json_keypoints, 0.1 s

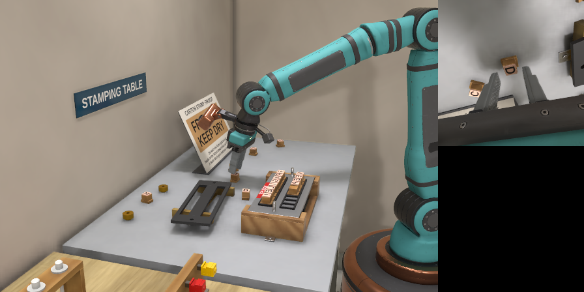R 684 79 47, 22 -10 -97, 41 91 0, 37. Camera 715 1428 527, 1 -96 -29, -100 -1 -1
{"arm": {"points": [657.3, 90.3, 163.3, 672.0, 52.7, 46.8, 695.2, 104.6, 46.8]}}

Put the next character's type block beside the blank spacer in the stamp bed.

{"arm": {"points": [658.1, 90.6, 142.9, 672.8, 53.1, 26.4, 696.2, 104.9, 26.5]}}
